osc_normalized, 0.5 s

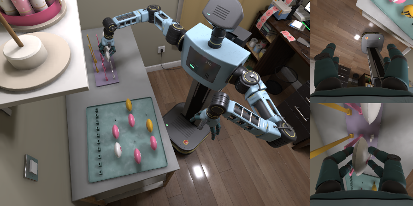R 327 -611 199, 23 -12 -97, -85 46 -26, 28, tips 19 -23 130, 19 22 130, -19 23 131, -19 -23 131. L 345 222 320, 0 0 -100, 0 -100 0, 112, tips 19 66 131, 19 -66 131, -19 -66 131, -19 66 131. Base. Camera 802 298 1157, -38 -35 -86, -71 70 3

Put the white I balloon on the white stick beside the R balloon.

[-0.036, -0.012, 0.001, 0.000, 0.000, 0.000, 0.76, 0.000, 0.000, 0.000, 0.000, 0.000, 0.000, 0.000, 0.000, 0.000, 0.000, 0.000, 0.000, 0.000, 0.000, 0.000, 0.000, 0.000, 0.000, -1.00, 0.000, 0.000, 0.000, 0.000, 0.000, 0.000, 0.000, 0.000, 0.000, 0.000, 0.000, 0.000, 0.000, 0.000, 0.000]
